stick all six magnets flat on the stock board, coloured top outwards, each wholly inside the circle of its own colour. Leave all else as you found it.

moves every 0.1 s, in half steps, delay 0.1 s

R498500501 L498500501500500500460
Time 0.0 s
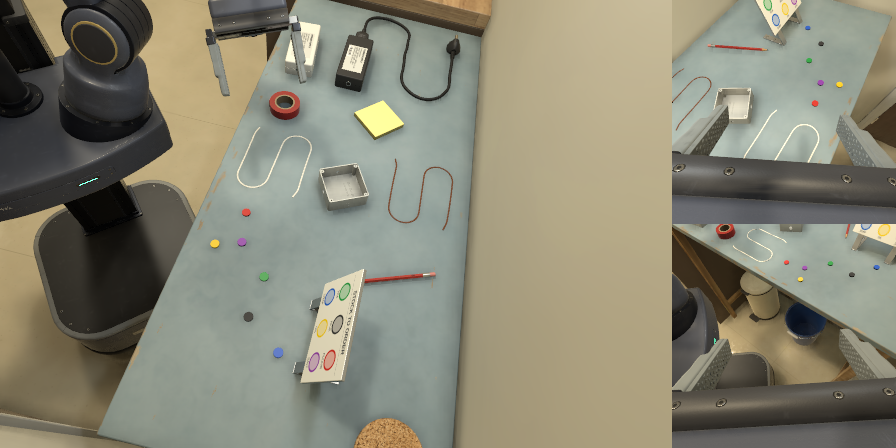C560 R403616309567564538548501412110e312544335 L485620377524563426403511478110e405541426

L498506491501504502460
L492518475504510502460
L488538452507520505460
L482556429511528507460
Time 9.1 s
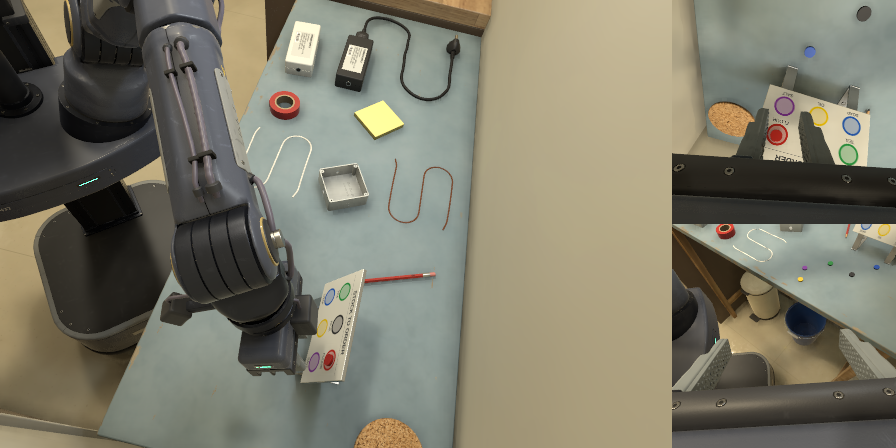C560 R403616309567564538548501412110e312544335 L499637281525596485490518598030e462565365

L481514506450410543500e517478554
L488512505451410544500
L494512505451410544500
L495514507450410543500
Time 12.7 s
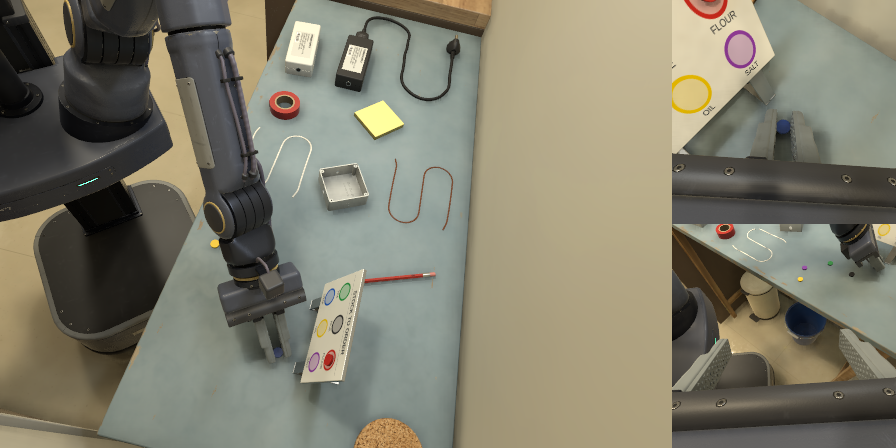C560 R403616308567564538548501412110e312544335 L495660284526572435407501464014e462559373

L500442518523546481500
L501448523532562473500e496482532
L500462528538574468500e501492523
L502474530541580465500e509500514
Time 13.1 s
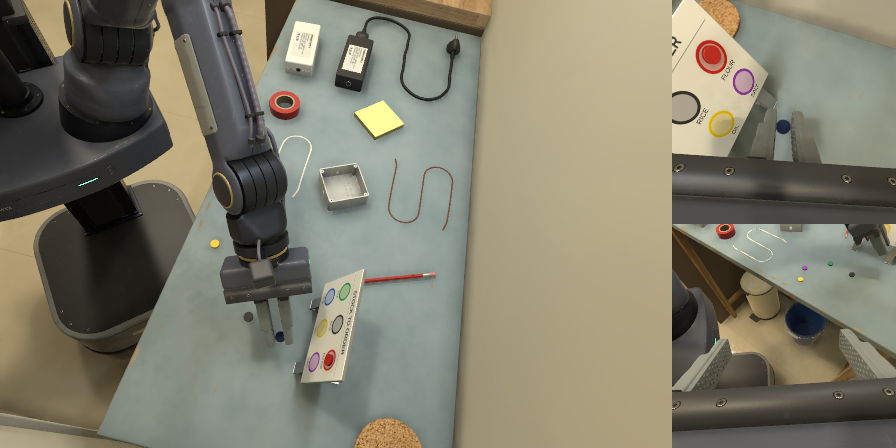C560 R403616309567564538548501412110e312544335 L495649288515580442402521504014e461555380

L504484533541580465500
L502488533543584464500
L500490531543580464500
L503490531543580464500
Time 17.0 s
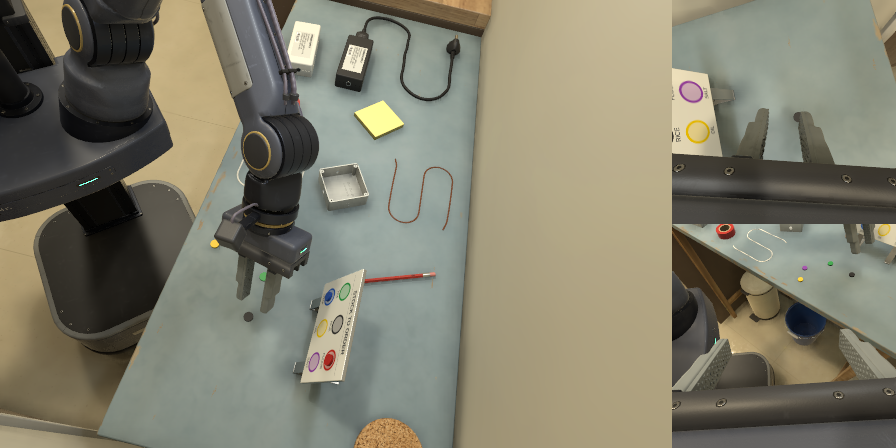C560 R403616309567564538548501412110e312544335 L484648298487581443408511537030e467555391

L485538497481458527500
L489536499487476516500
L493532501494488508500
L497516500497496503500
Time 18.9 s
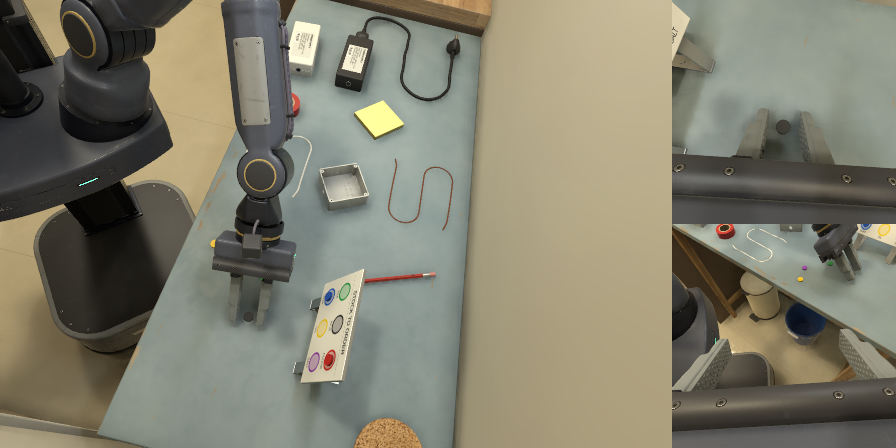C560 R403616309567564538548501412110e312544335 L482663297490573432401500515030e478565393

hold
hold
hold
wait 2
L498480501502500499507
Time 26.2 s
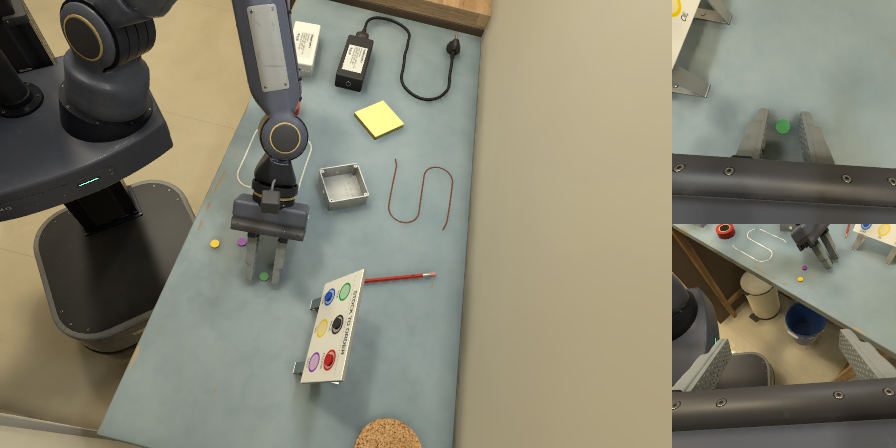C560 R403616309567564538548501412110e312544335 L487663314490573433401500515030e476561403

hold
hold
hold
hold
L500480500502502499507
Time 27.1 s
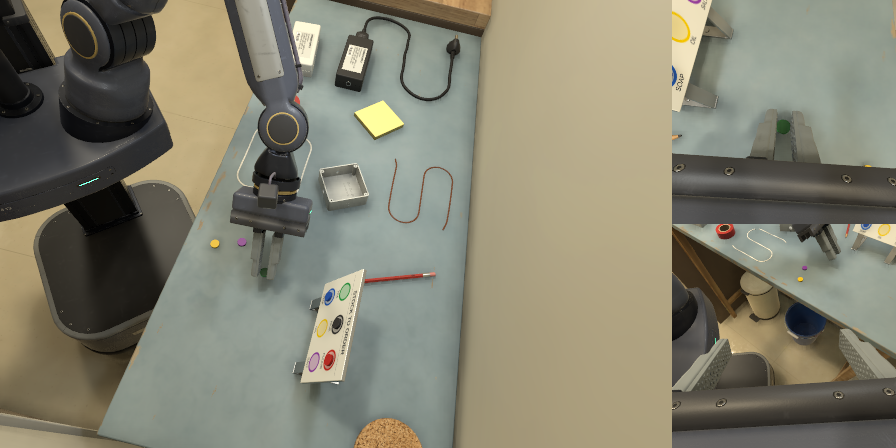C560 R403616309567564538548501412110e312544335 L488653313488578438404507527014e466554399

L524452485532568454500
L525464484534572450500
L527470485534574447500
L528472487534576447500
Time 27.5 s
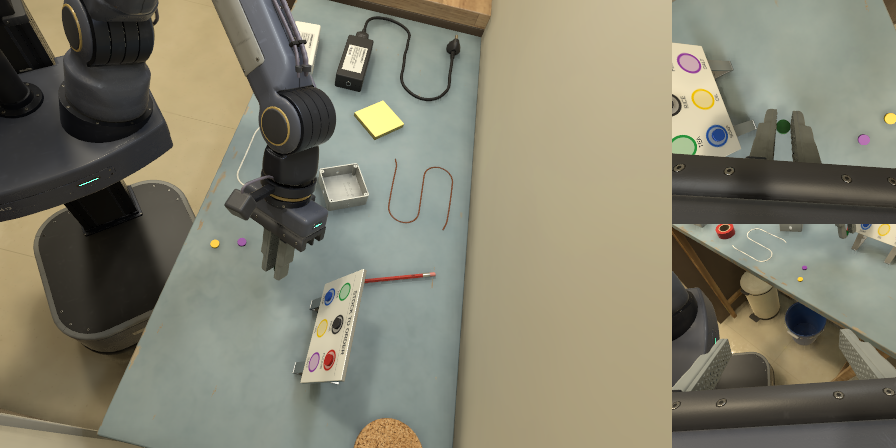C560 R403616308567564538548501412110e312544335 L494643310494593465437524574014e462553389

L531472487535576449500
L540476485535574449500
L548482483532570452500
L554492483524554464500
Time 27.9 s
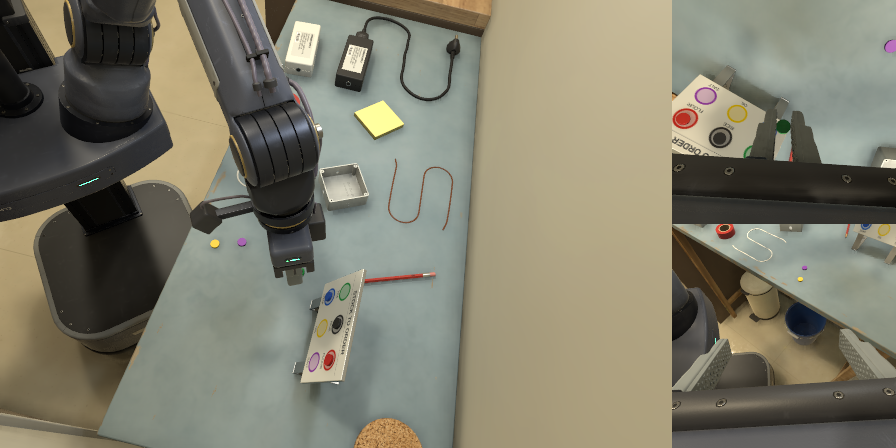C560 R403616308567564538548501412110e312544335 L502638306518598488496513599014e459555379

L555502485518540472500e514522470
L542510491510522484500e516520481
L527510495503508495500e511514485
L519508497
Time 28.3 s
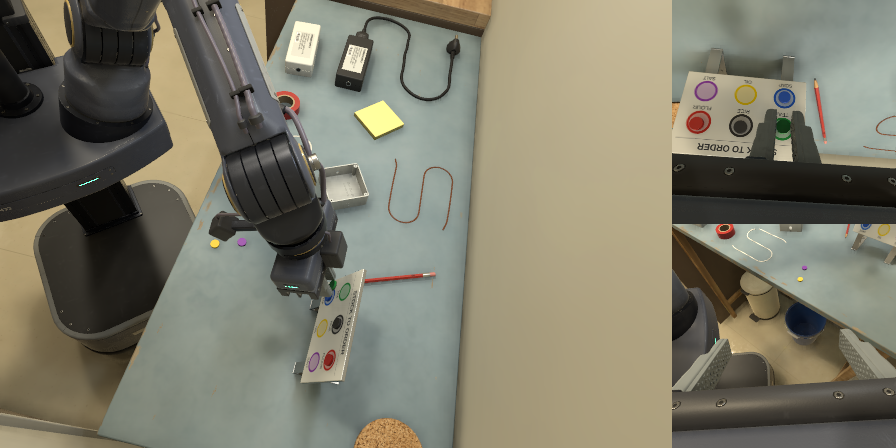C560 R403616308567564538548501412110e312544335 L512639303532594493523499597014e462559374

L512506498
L508504501
L506502500
L500500497497500500507
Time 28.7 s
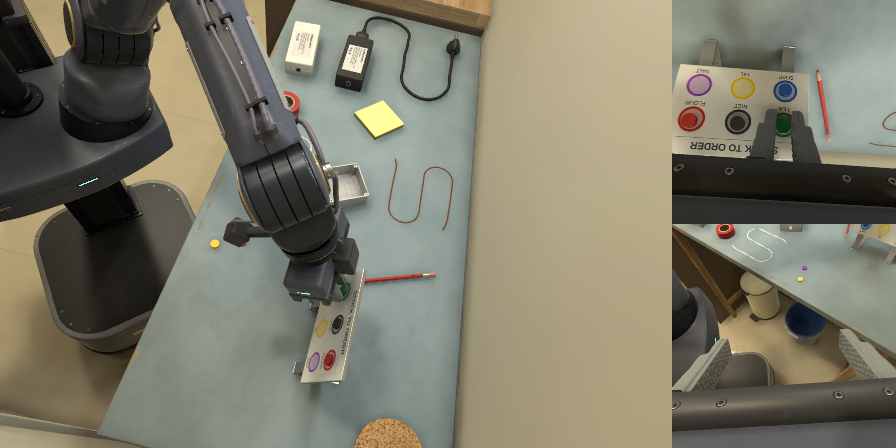C560 R403616309567564538548501412110e312544335 L515640303532594494523499597015e463560373

hold
L498500501500500500507
hold
hold
L501498502
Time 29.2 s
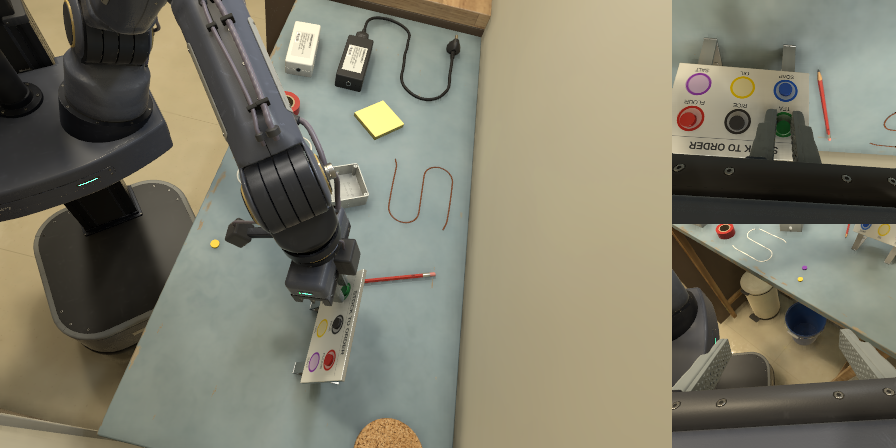C560 R403616308567564538548501412110e312544335 L515640302532594493523499597014e463560373

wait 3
L500500503500500500516
hold
hold
L500498500
hold
hold
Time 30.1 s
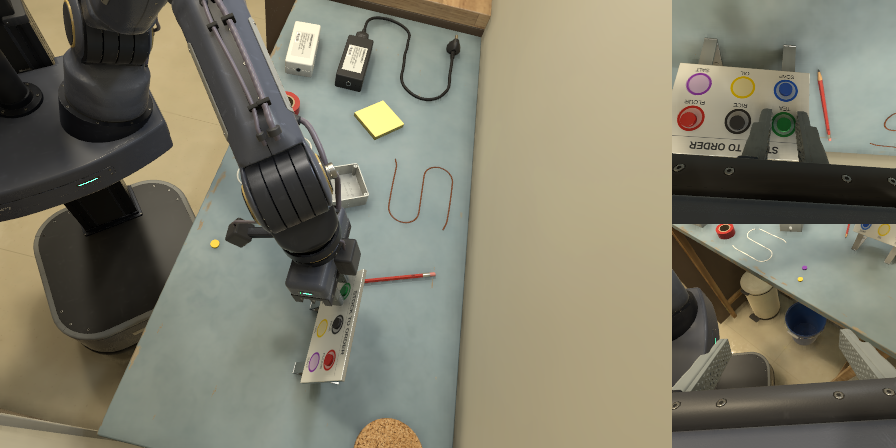C560 R403616308567564538548501412110e312544335 L515640302532595493523499597030e463560373

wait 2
L484492509498498501500
L463484515497494503500
L441482524492480515500
L429488534485464529500
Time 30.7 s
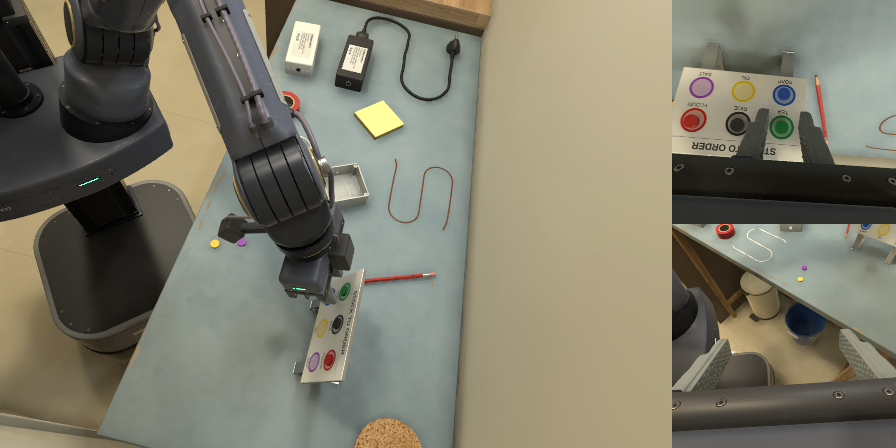C560 R403616309567564538548501412110e312544335 L510638304530595492519502598030e460556377

L427498541478450539500
L434508543475440545500
L438514545472434550500
L447516542472436550500
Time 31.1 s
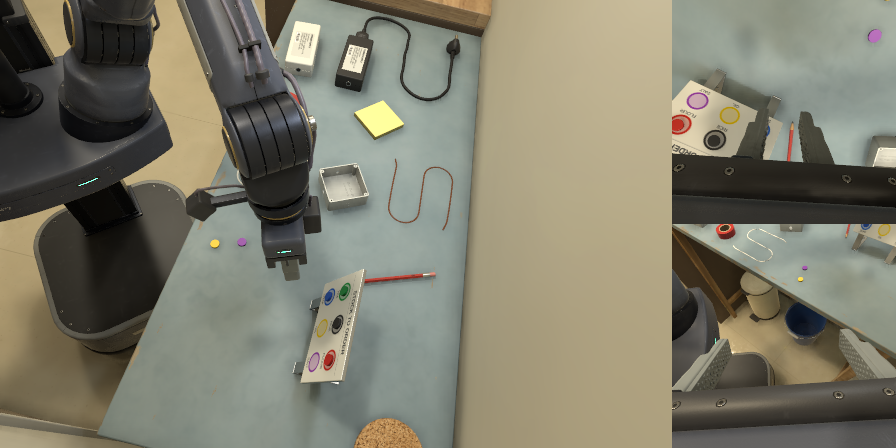C560 R403616309567564538548501412110e312544335 L495639313505598482476518595030e459551390

L450516543472436550500
L450518543471434553500
L451526544472434550500
L455534543473440546500
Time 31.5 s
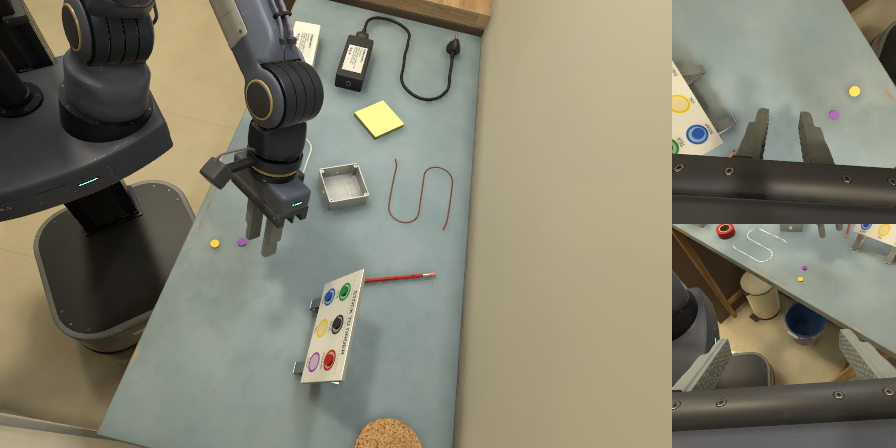C560 R403616309567564538548501412110e312544335 L484643322483589458427517566030e458548404

L463542537478450539500
L474544528483462530500
L483544520490476519500
L491534511495488510500
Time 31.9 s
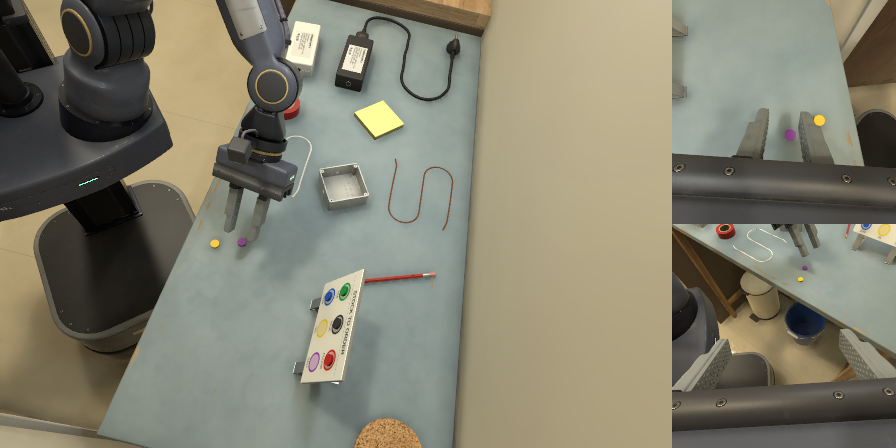C560 R403616309567564538548501412110e312544335 L477653329479576439406502534030e461550409

L495518504
hold
hold
L498514501
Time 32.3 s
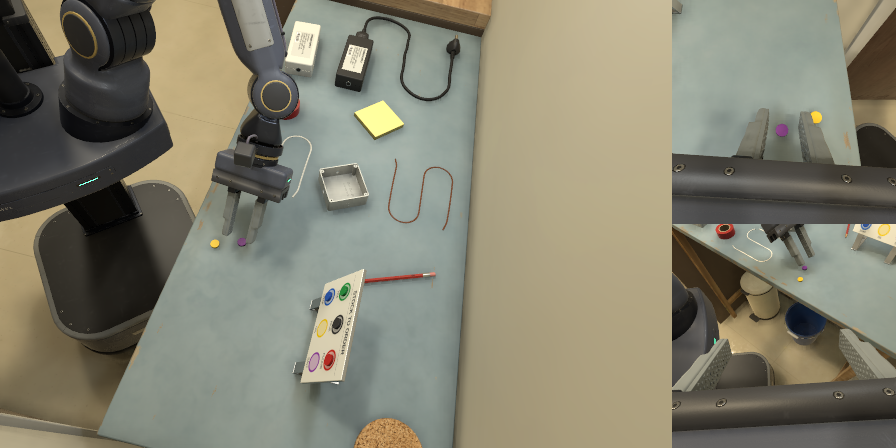C560 R403616309567564538548501412110e312544335 L476656330479575437405500531030e463551408

L498526501
L498526501
L498520501
L498512501
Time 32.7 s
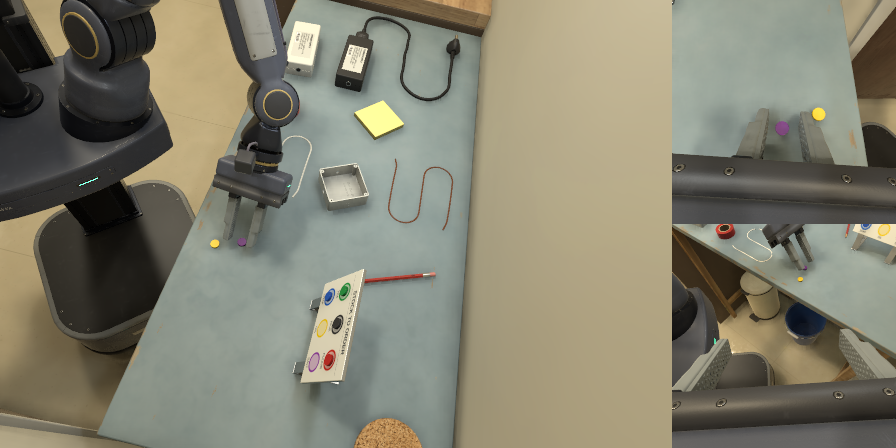C560 R403616309567564538548501412110e312544335 L476661330479575437405500531030e467554406

L498506501
hold
hold
L498500501500500500470
hold
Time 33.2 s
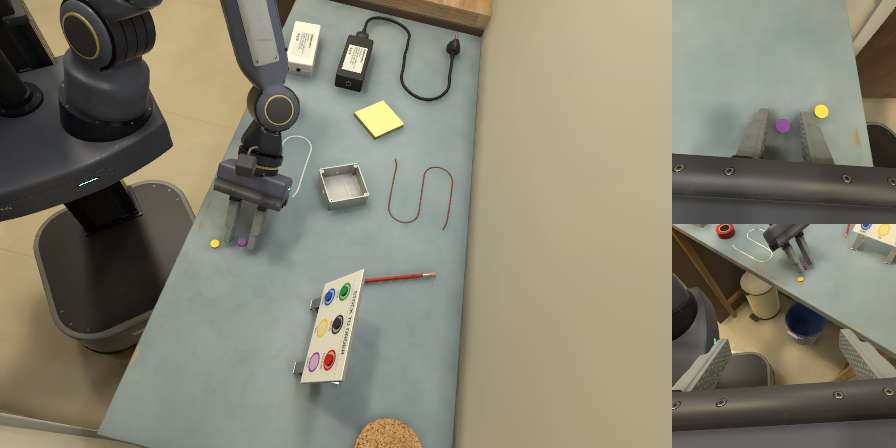C560 R403616309567564538548501412110e312544335 L476663330479575437405500532030e468554406

hold
hold
hold
hold
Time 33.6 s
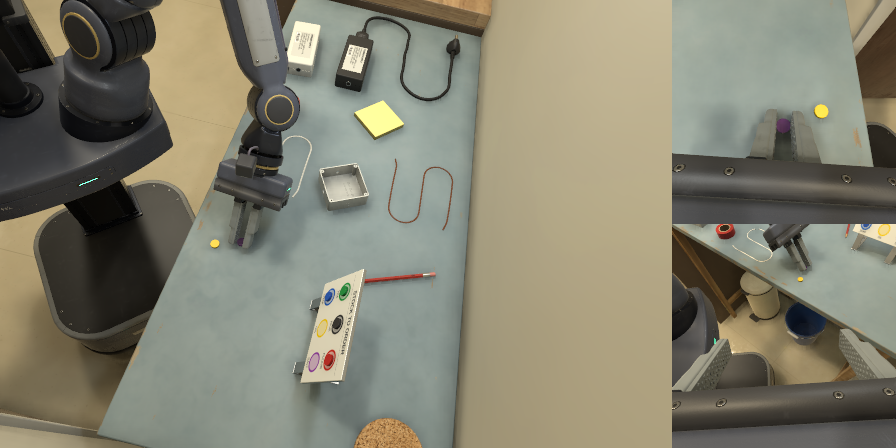C560 R403616309567564538548501412110e312544335 L476663330479575437405500531014e468554406

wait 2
L499478498502502499507
L501456492503506495500
L508440469509522482500
L516438447515538471500
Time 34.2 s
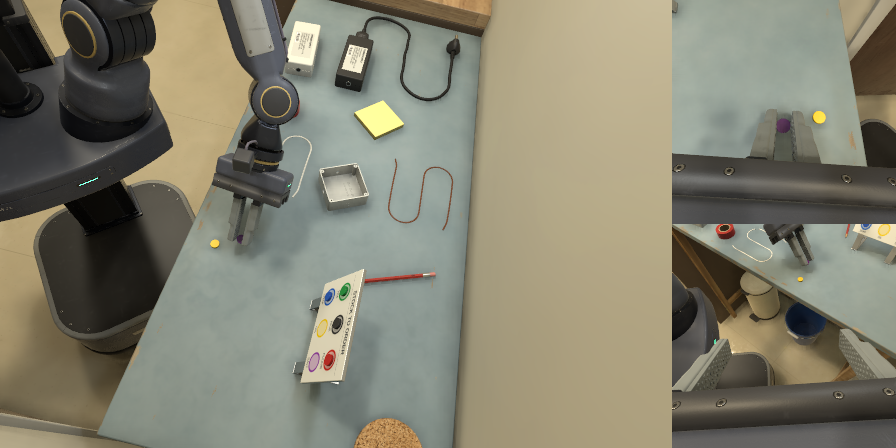C560 R403616309567564538548501412110e312544335 L477655327479578441408505539014e462550406

L524448430522552461500
L529464420527560454500
L531480422529564447500
L529488429529566444500
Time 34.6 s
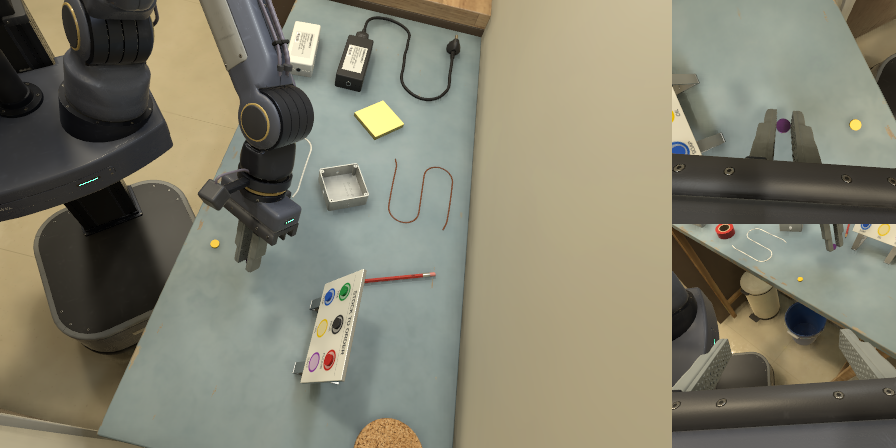C560 R403616308567564538548501412110e312544335 L483646310487593466439520577014e460551390

L527490427529568447500
L530490424529568447500
L536492422527566448500
L543496424525560452500
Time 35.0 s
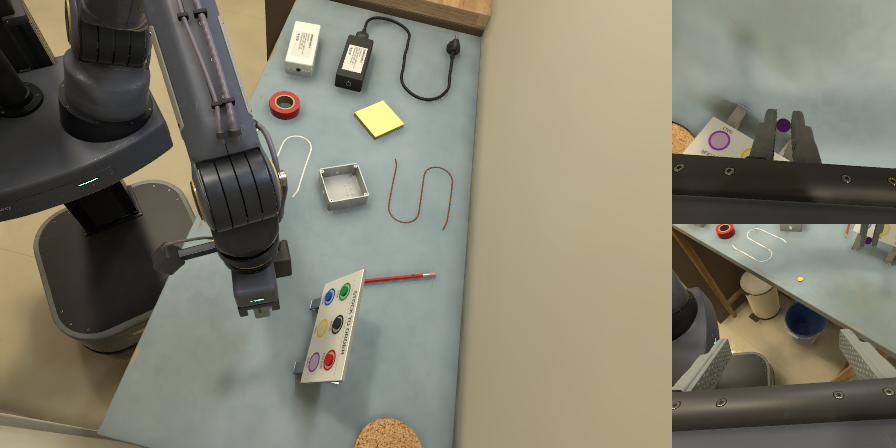C560 R403616308567564538548501412110e312544335 L490644293514598487492514599014e456558369

L552506432522550461500
L554514449515536471500
L547516468509522482500
L532514488502508493500
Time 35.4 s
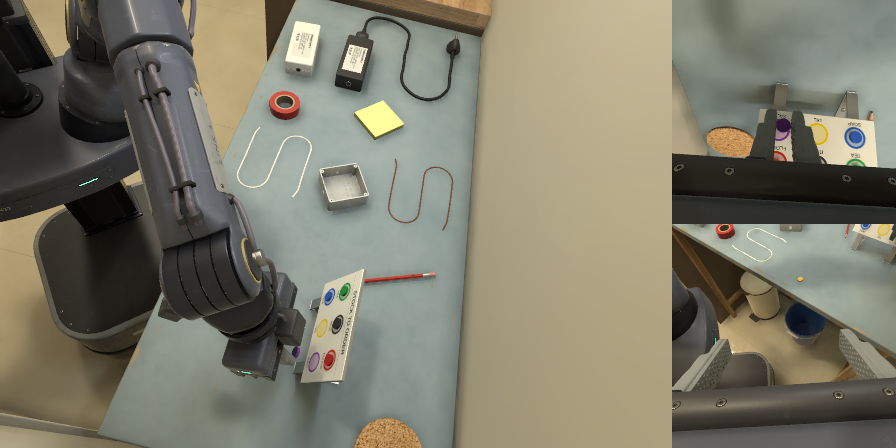C560 R403616308567564538548501412110e312544335 L501646281534594493522499598014e455568355

L521510498
L513508500
L508506501
L506502500
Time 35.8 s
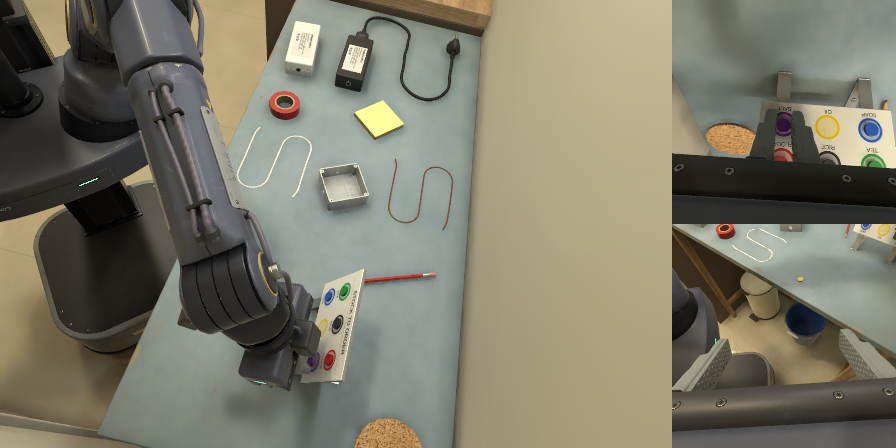C560 R403616308567564538548501412110e312544335 L505648280534594493523499597014e456570354

L503500500
L500498500498500501507
L500500503500500500507
hold
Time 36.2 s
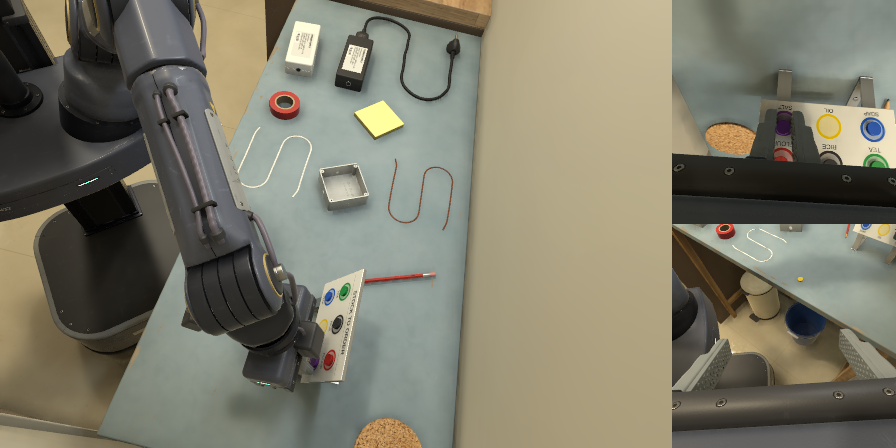C560 R403616308567564538548501412110e312544335 L505649280534594493523499597014e457570354

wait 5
L500498500500500500516
hold
hold
L500500503
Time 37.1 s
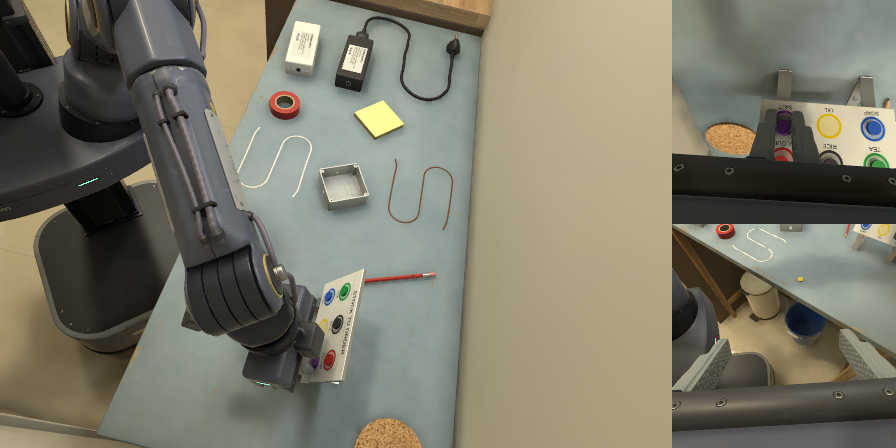C560 R403616308567564538548501412110e312544335 L505648280534594493523499597019e457571354

hold
hold
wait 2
L481490508498498501500
L460480518498494504500
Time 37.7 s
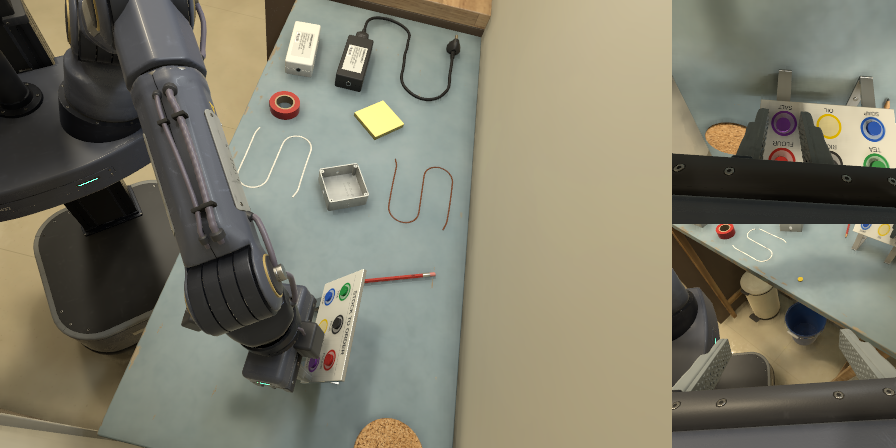C560 R403616308567564538548501412110e312544335 L505649280534594493523499597030e456569354

L439474536492482515500e494458542
L426478555486468527500
L426486570480454538500
L434494577476446546500
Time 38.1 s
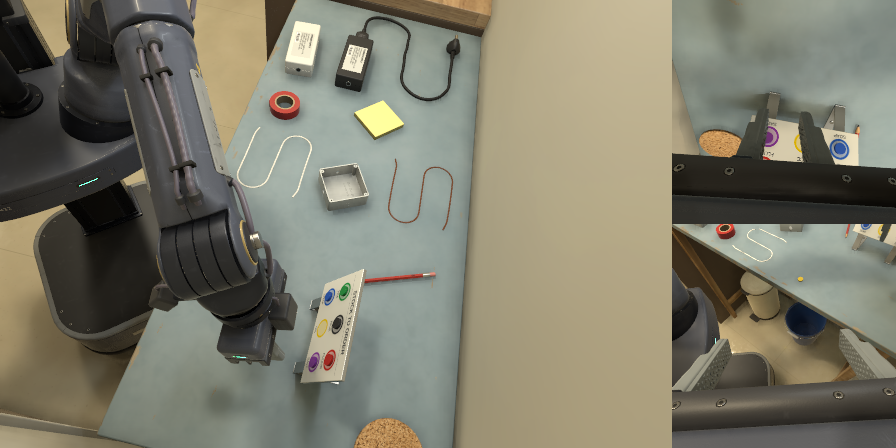C560 R403616309567564538548501412110e312544335 L491644289521597490504509599030e455558367

L442498580475440550500
L447500579474438553500
L450502577474438553500
L451504575474438553500
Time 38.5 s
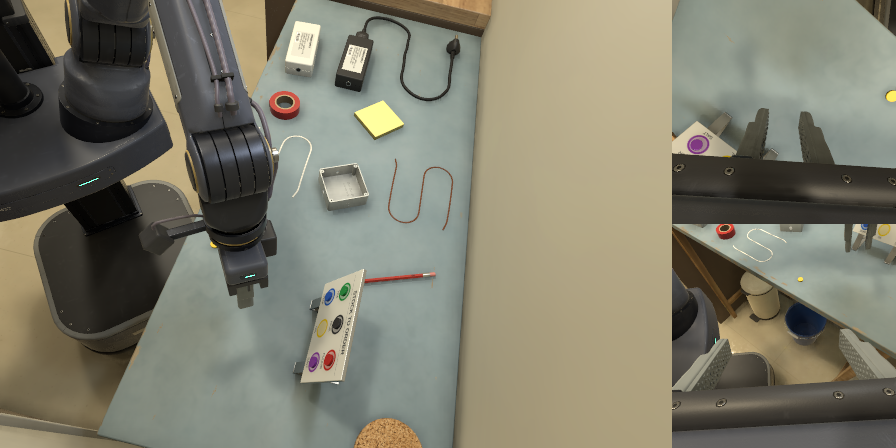C560 R403616309567564538548501412110e312544335 L479644306492596474455520587030e457550389

L451510575476440552500
L453518574476444549500
L459530566480452541500
L468540556483460533500
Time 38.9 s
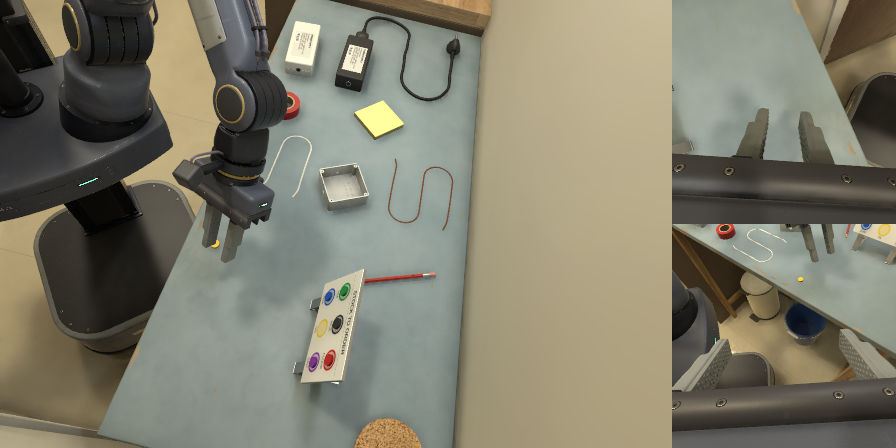C560 R403616309567564538548501412110e312544335 L468648322476582449417509554030e457548406

L482542534490476522500
L491536518496488511500
L495522507
hold
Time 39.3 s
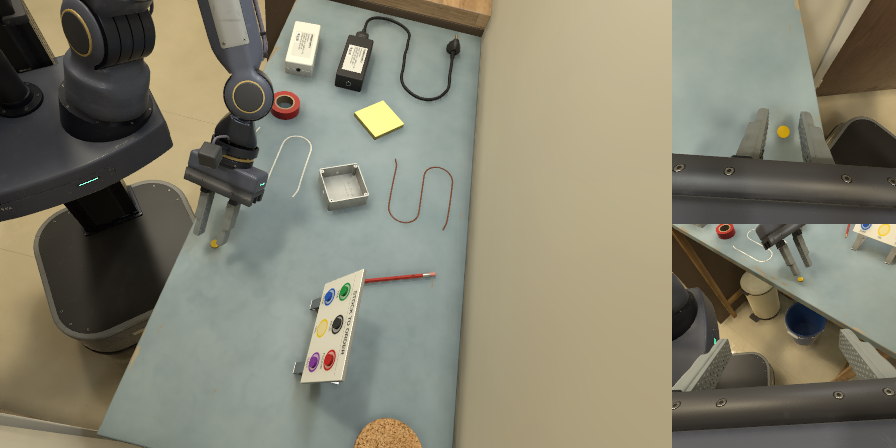C560 R403616308567564538548501412110e312544335 L465656329474575440408500539030e461550407

L498498501
hold
L498500501
L500512500
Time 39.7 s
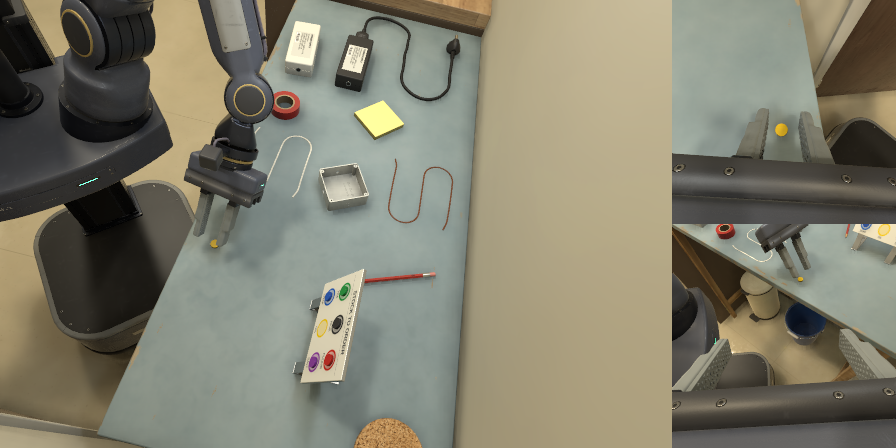C560 R403616309567564538548501412110e312544335 L465657329474575440408500540030e461550407

L500524500
L498526501
L500520503
L498512501
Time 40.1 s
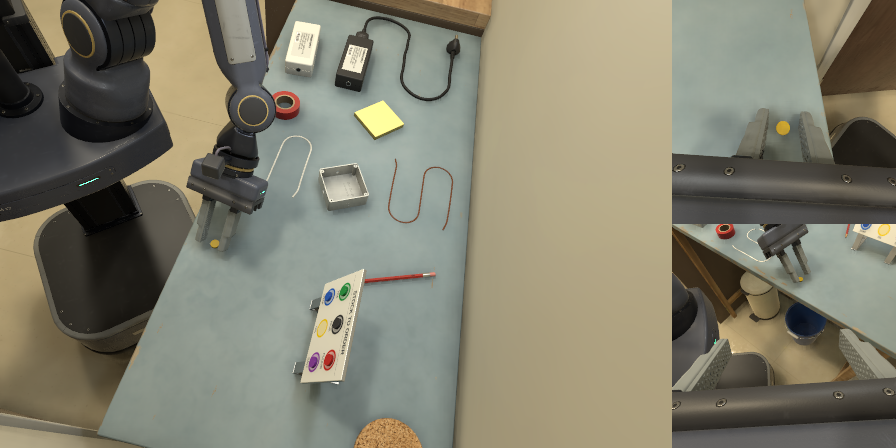C560 R403616309567564538548501412110e312544335 L465662329474575440408500540030e465553405

L498506501
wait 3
L498500501500500500470
hold
hold
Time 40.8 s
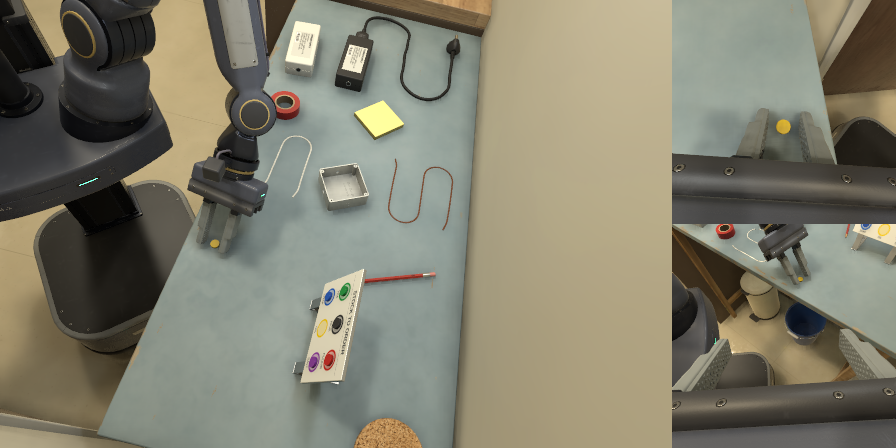C560 R403616309567564538548501412110e312544335 L465663328474575440408500540030e466553405

hold
hold
hold
hold
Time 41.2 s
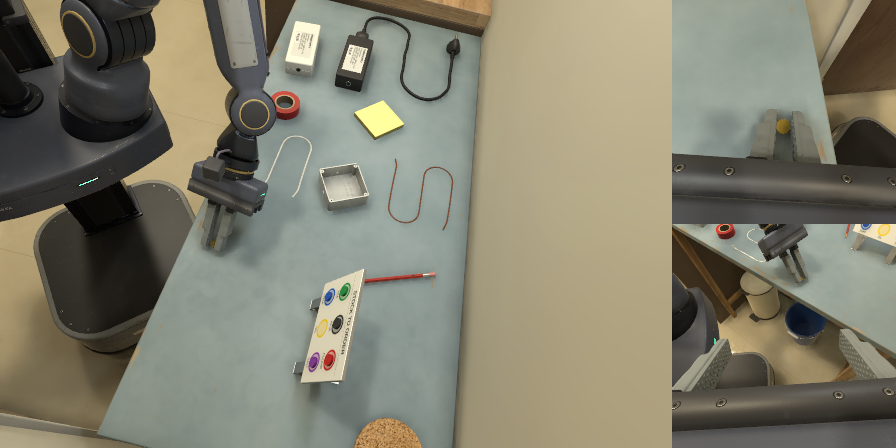C560 R403616309567564538548501412110e312544335 L465663329474575440408500540014e466553405

hold
L500480500500502500507
L503458495502506496500
L514442480509522482500
L530438461515538469500
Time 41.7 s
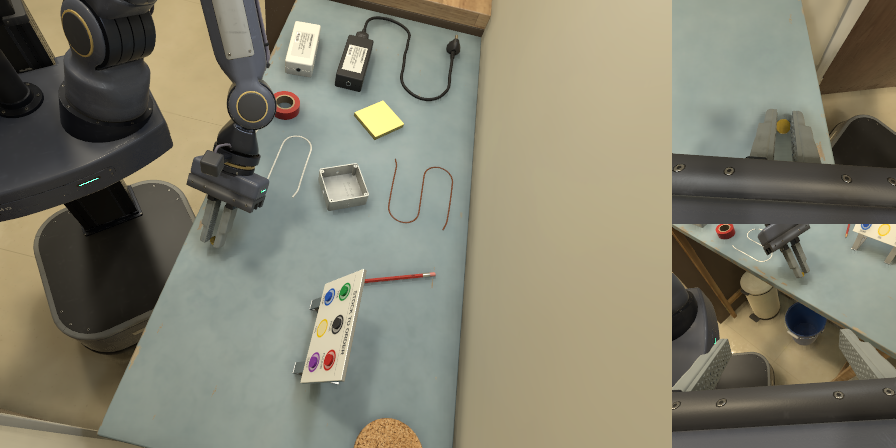C560 R403616309567564538548501412110e312544335 L467655326474578444412504547014e460549405

L543452448522550458500
L550466445524558451500
L553478445524560448500
L554484443526562444500
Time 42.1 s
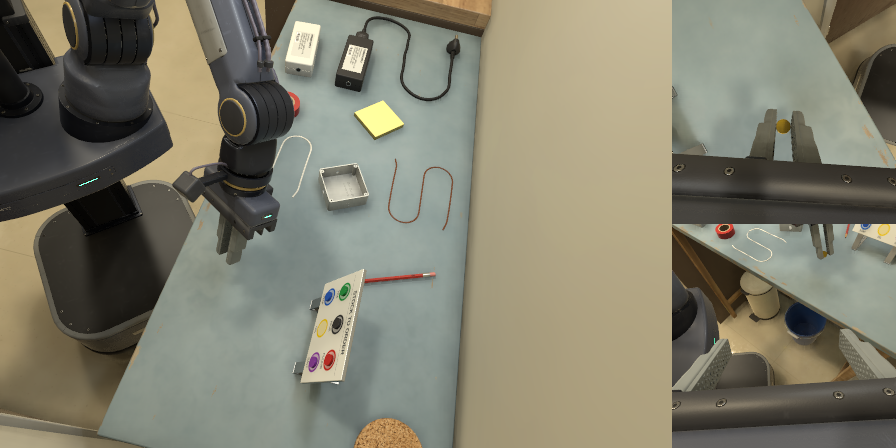C560 R403616308567564538548501412110e312544335 L477647314485594468443519580014e458549393

L554488443527564445500
L556488442526564447500
L564492443524560448500
L570498443524558451500
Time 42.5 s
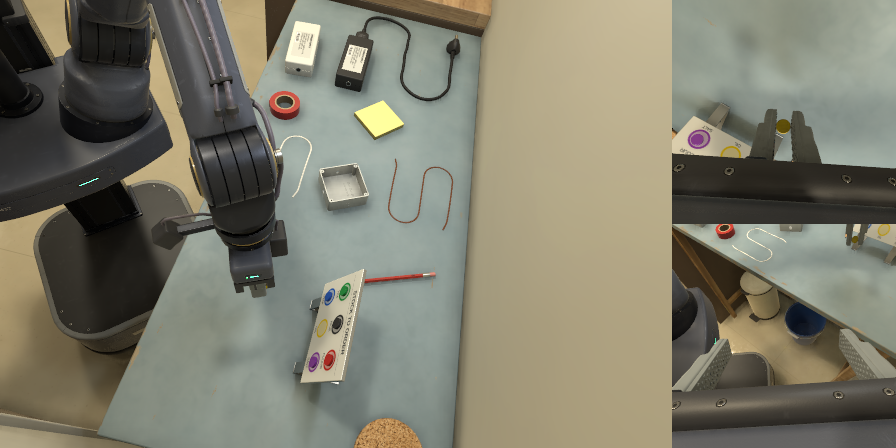C560 R403616308567564538548501412110e312544335 L491644301515598488494513599014e455554375

L569508452519546460500
L566514463514534470500
L550514479507520484500
L532512491503508495500
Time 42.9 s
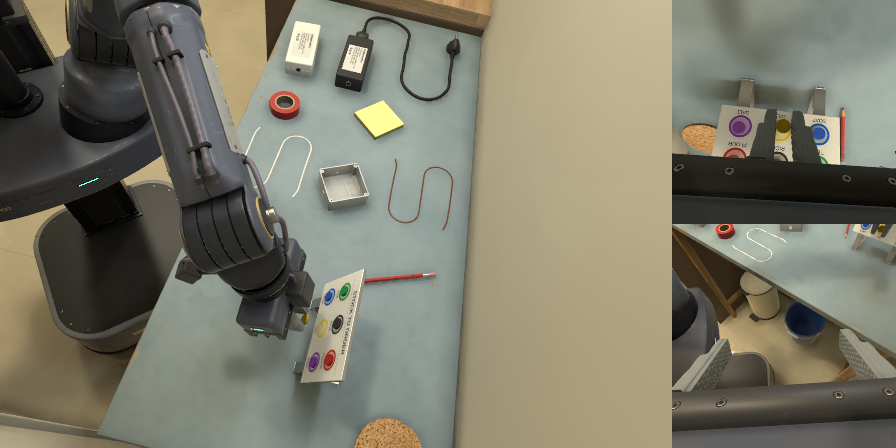C560 R403616308567564538548501412110e312544335 L504647292534594493522500598014e456561364

L519510497
L512508498
L508506501
L506502500
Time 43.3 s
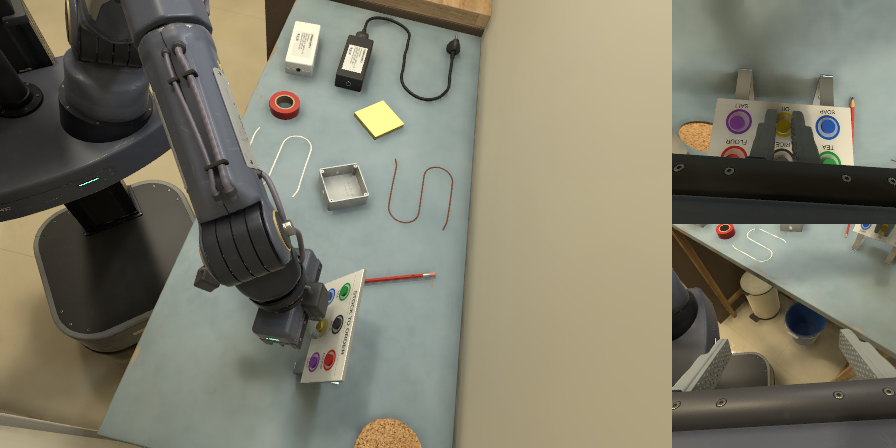C560 R403616308567564538548501412110e312544335 L508649292534594493523499597014e457564362

L503500500
L500500500499500498507
L498502501499500498507
hold
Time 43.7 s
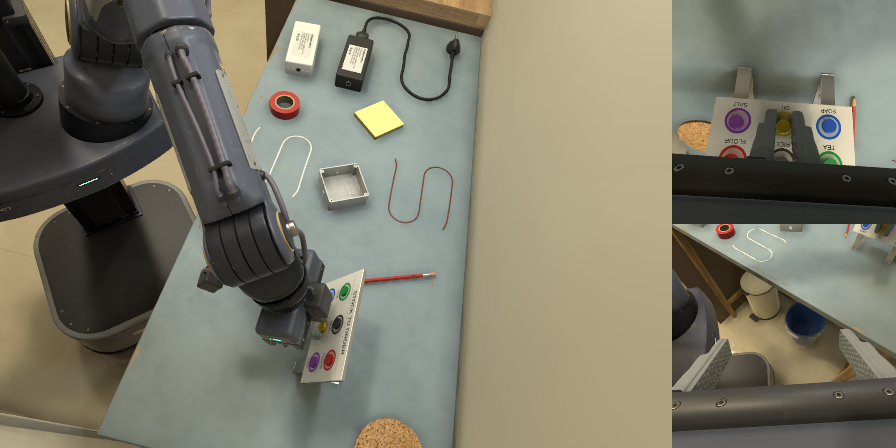C560 R403616308567564538548501412110e312544335 L508649292535593492523499597014e457564362

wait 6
L500498500500500500516
hold
hold
hold
hold
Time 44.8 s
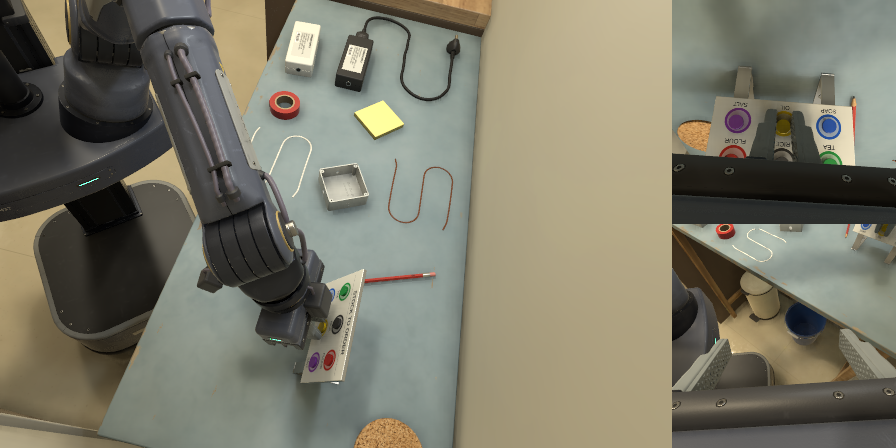C560 R403616309567564538548501412110e312544335 L508649292535593493522499597026e458564362

hold
hold
hold
L485492504
L471482509500500500540
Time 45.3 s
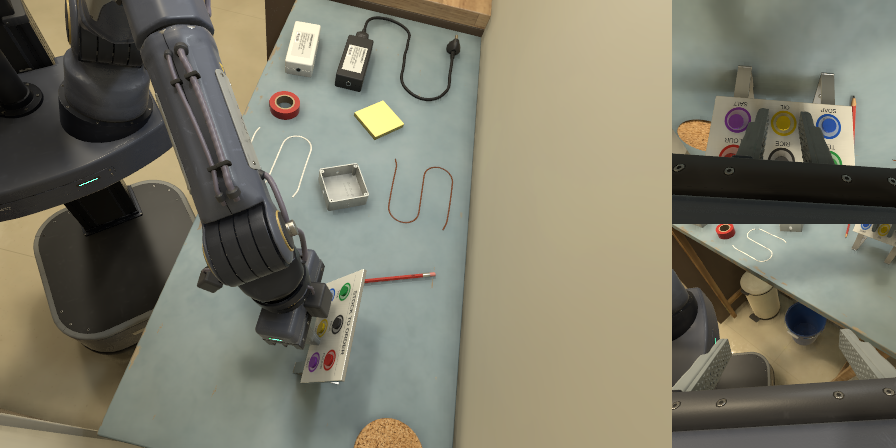C560 R403616308567564538548501412110e312544335 L508649292535593493523499597030e457563362

L456460513500500500540
L449444514500500500540
L453438513500500500540
L461440510500500500540
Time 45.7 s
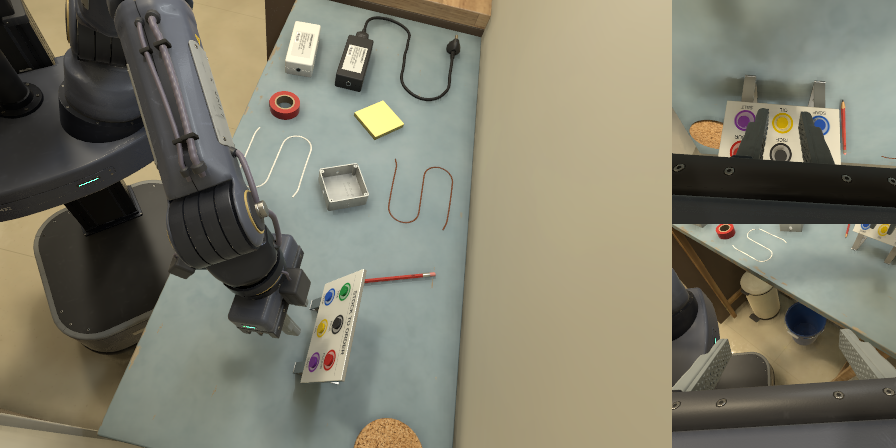C560 R403616309567564538548501412110e312544335 L498639294535593492523500597030e451556368

L472452508501500502540
L482468507501500502540
L490484503500500500540
L496494501500500500540
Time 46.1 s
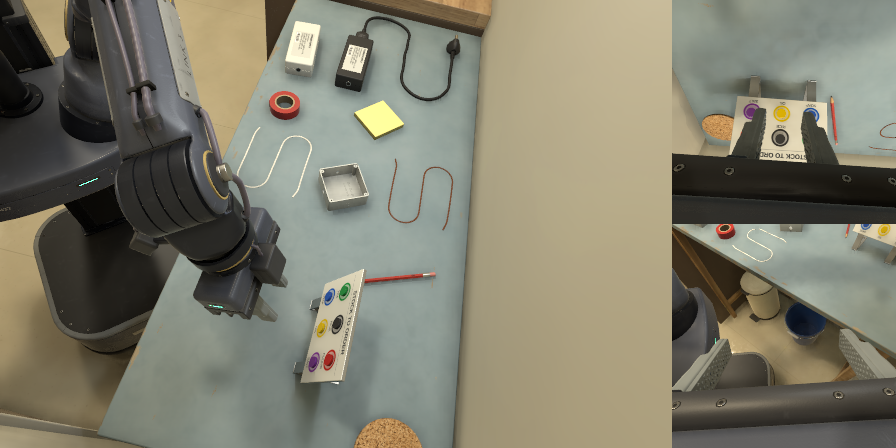C560 R403616308567564538548501412110e312544335 L493630295534594492523499597050e449553371

L500500503500500500540
L500500503500500500538
L500498503
hold
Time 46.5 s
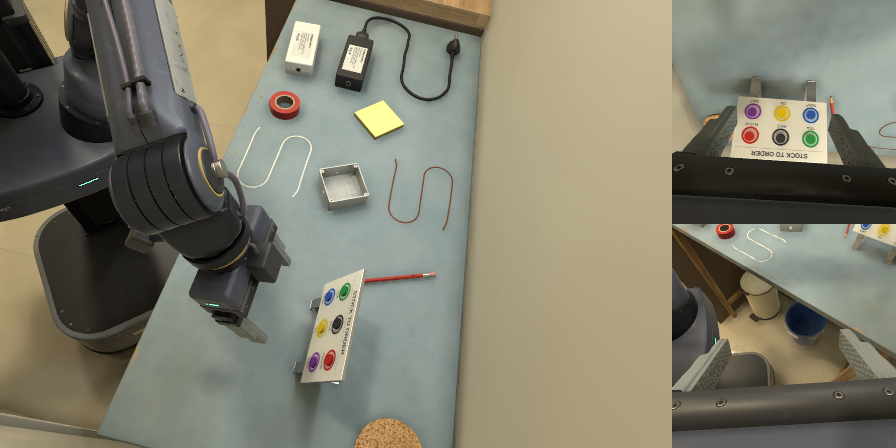C560 R403616308567564538548501412110e312544335 L493630295534594493523499597107e449553371

hold
hold
hold
hold
